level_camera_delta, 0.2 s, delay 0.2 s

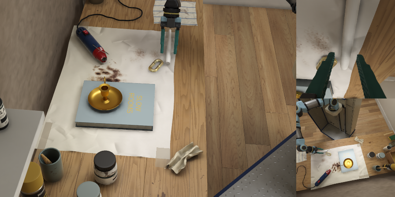R 116 1105 1377, -4 87 -50, 100 0 -7, 42. Camera 1136, 2 71 70, 100 -3 0

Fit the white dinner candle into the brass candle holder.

R499511499
